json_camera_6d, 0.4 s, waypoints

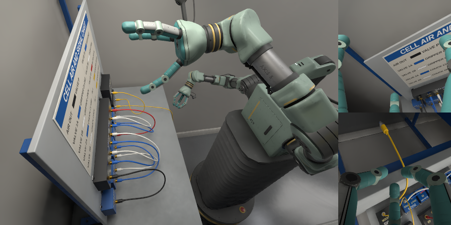R 56 -52 1242, -52 85 9, -7 7 -100, 26, tips 0 -21 147, 18 10 147, -18 10 147. L -69 -129 376, -97 22 -7, -21 -73 65, 142, tips 0 82 147, 71 -41 147, -71 -41 147. Base. Camera 1732, 8 -67 -74
{"right": {"position": [0.056, -0.052, 1.242], "rotation": [0.853, 0.520, -0.028, -0.073, 0.067, -0.995], "gripper": 0.026, "thumb": [0.000, -0.021, 0.147], "index": [0.018, 0.010, 0.147], "middle": [-0.018, 0.010, 0.147]}, "left": {"position": [-0.069, -0.129, 0.376], "rotation": [-0.092, -0.644, -0.759, -0.210, -0.733, 0.647], "gripper": 0.142, "thumb": [0.000, 0.082, 0.147], "index": [0.071, -0.041, 0.147], "middle": [-0.071, -0.041, 0.147]}, "base": [0.000, 0.000, 0.000]}

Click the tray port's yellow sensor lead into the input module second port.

{"right": {"position": [0.043, 0.018, 1.283], "rotation": [0.837, 0.425, -0.345, -0.314, -0.143, -0.939], "gripper": 0.026, "thumb": [0.000, -0.021, 0.147], "index": [0.018, 0.010, 0.146], "middle": [-0.018, 0.010, 0.147]}, "left": {"position": [-0.070, -0.129, 0.376], "rotation": [-0.091, -0.644, -0.759, -0.210, -0.733, 0.647], "gripper": 0.142, "thumb": [0.000, 0.082, 0.147], "index": [0.071, -0.041, 0.147], "middle": [-0.071, -0.041, 0.147]}, "base": [0.000, 0.000, 0.000]}
